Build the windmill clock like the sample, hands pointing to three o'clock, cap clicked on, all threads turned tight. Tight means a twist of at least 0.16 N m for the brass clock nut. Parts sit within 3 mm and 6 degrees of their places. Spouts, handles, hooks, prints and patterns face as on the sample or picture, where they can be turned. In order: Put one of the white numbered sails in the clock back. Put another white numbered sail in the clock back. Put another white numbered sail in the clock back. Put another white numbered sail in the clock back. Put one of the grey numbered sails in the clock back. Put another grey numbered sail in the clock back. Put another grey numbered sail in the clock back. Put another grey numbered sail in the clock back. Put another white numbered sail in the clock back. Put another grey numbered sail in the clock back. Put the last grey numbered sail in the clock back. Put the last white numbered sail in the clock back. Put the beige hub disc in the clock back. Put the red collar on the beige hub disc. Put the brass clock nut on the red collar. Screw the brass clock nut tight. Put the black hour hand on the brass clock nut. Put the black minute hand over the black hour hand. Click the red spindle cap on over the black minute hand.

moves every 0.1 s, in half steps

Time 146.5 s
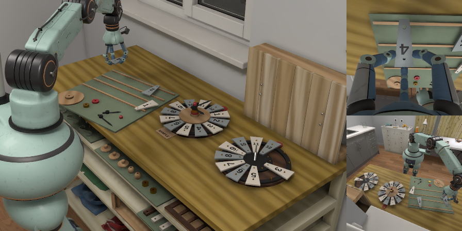C531 R432716731500600499536499407039t500472646i524514646m477514646e414629650

B500488500
B500480500
B500474500
B500471500
Ri488492495m510494496 B500471500
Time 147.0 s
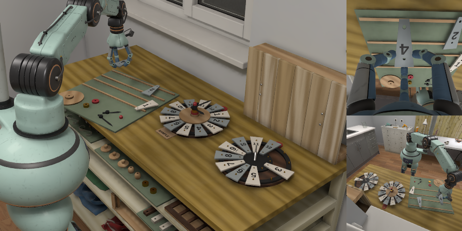C531 R439716722500600499536499407039t500472646i524514646m477514646e421629641

B500473499
B500477499
B500485500
B500493500
hold
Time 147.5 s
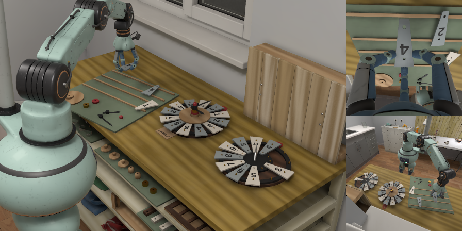C531 R446716714500600499536500407039t500472646i524514646m477514646e427629633

hold
hold
hold
hold
hold
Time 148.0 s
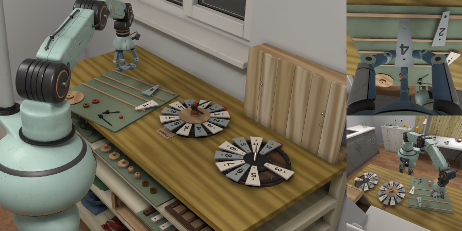C531 R445716714500600499536499407039t500472646i524514646m477514646e427629633

R500484500i489491494
R504468494
R523458473500496500500
R542456448500490500500
R557472428500486500500
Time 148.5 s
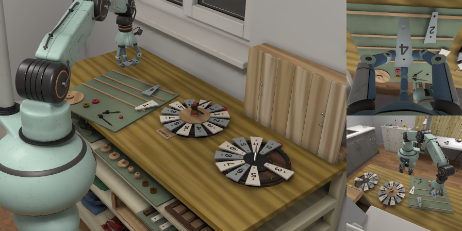C531 R450708708500600499539499408039t500472646i524513645m477513646e430617629

R565492419498486500500
R569504415498486500500
R569504415498486500500
R567504415498486500500
R567504415498486500500
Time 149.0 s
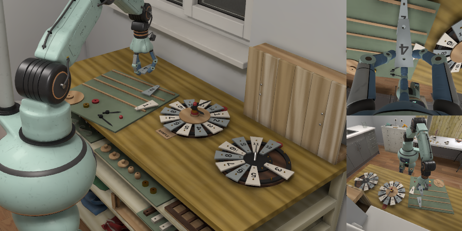C531 R468708685500600499551499414039t500472646i524513645m477513646e439601617

R569506415498484500500
R569506415498484500500
R569504413498486500500
R569504413498486500500
R569504415500486500500
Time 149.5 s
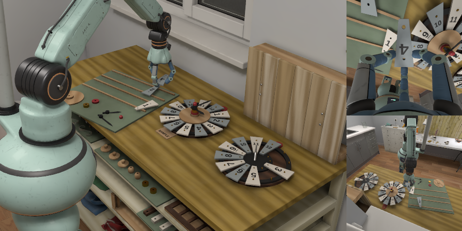C531 R487709661500600498563499422039t500472646i524513645m477513646e449593606

R569506415498486500500
R569504417498486498500
R567506417498486498500
R567506413498484500500
R567504415498484500500
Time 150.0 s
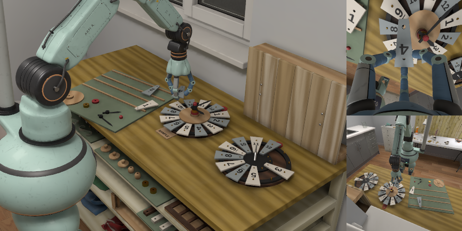C531 R506711638500600498573498432039t500472646i524513645m477513646e459590594

R567504415498486500500
R569506415498486500500
R569506415500486500500
R567506415500486500500t500510496i489492496m509494497
R567506415498486498500
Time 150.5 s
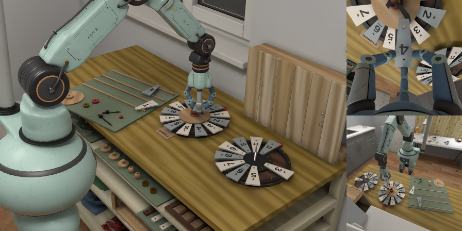C531 R524712614500600498582499442039t500472646i524513645m477513646e469591583

R569506415498486498500
R569504415498486500500
R567504415498486500500
R567506415498484500500
R567506415498484500500
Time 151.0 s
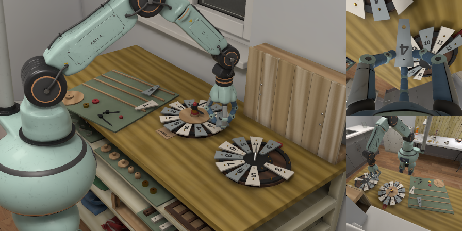C531 R541714593500600497588498453039t500472646i524513646m477513646e479596571

R567506415498486500500
R569504415498486498500
R567504415500486498500
R567506415500486500500
R567506415498486500500
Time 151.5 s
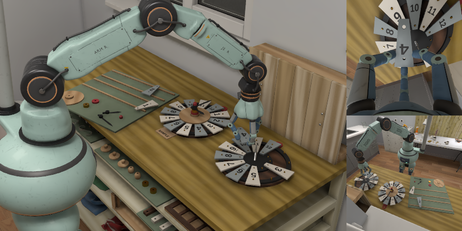C531 R562715566500600497594498467039t500472646i524513646m477513646e488607559

R567508417498486500500
R565518417498486500500
R561534422498486498500
R544560446500490498500
R525580471
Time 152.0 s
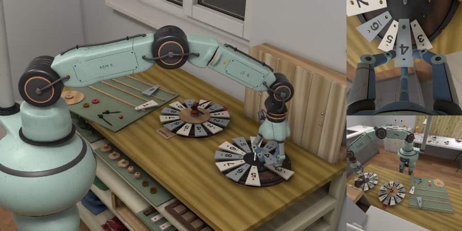C531 R578723546501600496598499479039t500472646i524513646m477513646e497627548

R510572488
R502546498498500498500
R500520500
hold
hold
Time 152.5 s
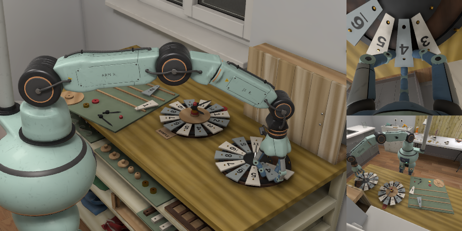C531 R579734544501600495598498479039t500472646i524513646m477513646e499637547

R500500502
hold
hold
hold
R498500500
hold
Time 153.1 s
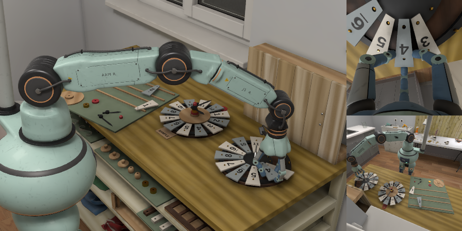C531 R579734545501600495598498479039t500472646i524513646m477513646e499636547

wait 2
R500502498
hold
R498504498
R498506498i488492495m508494497
R500508498
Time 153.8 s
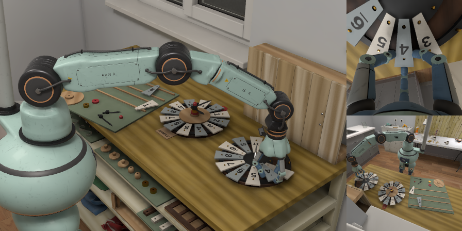C531 R578735544501600495598498479039t500472646i524513646m477513646e499636547

R502508500
R500508500
R500506500
hold
hold
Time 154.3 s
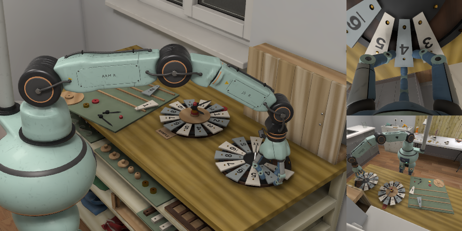C531 R579737544501600495598498479040t500471646i524513646m476513646e499638547

hold
Rt500505498i494495497m505497498
Rt500499500i499500500m501500500
Rt500498500i502501500m498501500
Rt500497500i503502500m497502500
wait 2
R500492500i501501500m498501500
R500476500t500499500i501501500m498501500
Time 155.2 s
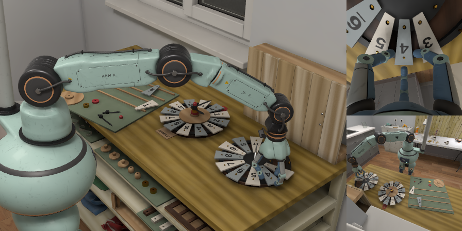C531 R579736544501600495598498479047t500468646i527515646m473515646e499638547

R498452504i501501501
R494426508t500499501
R483416525500504500500
R464430551500510500500m499501500
R449456574500512500500
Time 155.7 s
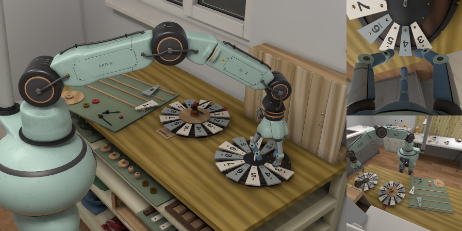C531 R575719550502600495597497476050t500467647i528516647m472516646e495620550

R443480586502514500500
R438494590502516502500
R439498588502516502500
R438498590502514500500
R436496590502514500500
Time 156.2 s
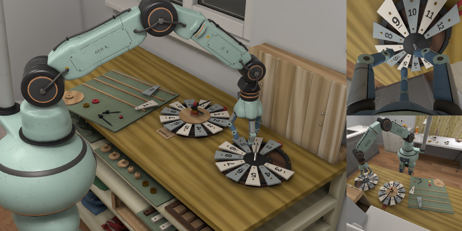C531 R558716574502600496593497463050t500467647i528516647m471517646e486605563

R436496590500514502500
R436498590500516502500
R438498590502516500500
R439498588502514500500
R439496588502514500500
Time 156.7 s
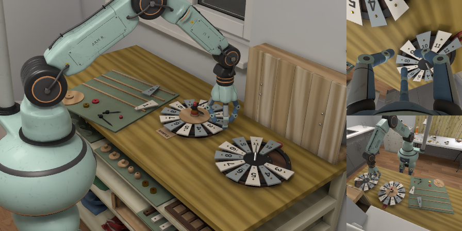C531 R541715598501600496586497450050t500467647i528516647m471517646e478598576

R436496590502516500500
R436496590502516500500
R438498590502514502500
R439498588502514502500
R438498590502516500500
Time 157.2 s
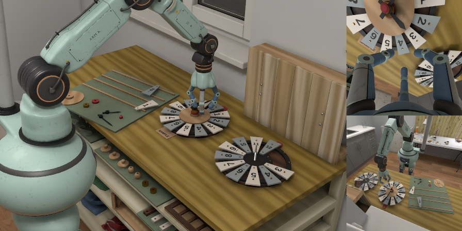C531 R524714623501600497578498438050t500467647i528516647m471517646e469595588

R438496590502516500500
R438496590502514500500
R437498588502514500500
R437498588502514502500
R438498590502516502500
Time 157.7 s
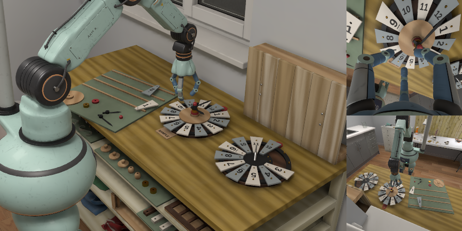C531 R509713645501600498570498428050t500467647i528516647m471517646e460596600

R438498590502516500500
R437496588502514500500
R437498588502514500500
R438498590502514500500
R438498590502516500500
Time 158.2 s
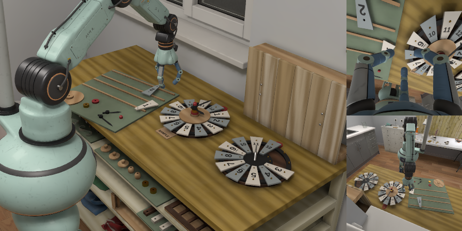C531 R490713672501600499558499418050t500467647i528516647m471517646e451602612

R436498590502516502500
R437498588500514502500
R443514582500514500500
R449542572502512500500
R464570553502508500500
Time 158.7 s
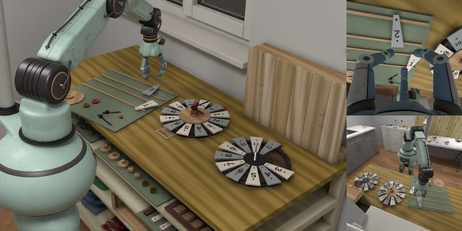C531 R474716695500600499546499411050t500467647i528516647m471517646e443617624

R481588527502504500500
R496584508
R500558500
R500532498
hold
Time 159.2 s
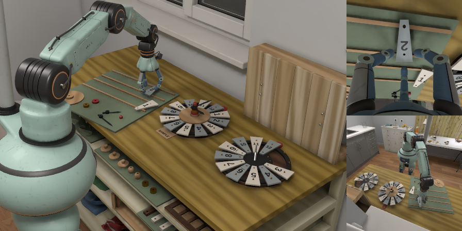C531 R472734698500600499544499410050t500467647i528516647m471517646e442630628

hold
R502500500
hold
hold
R500512500
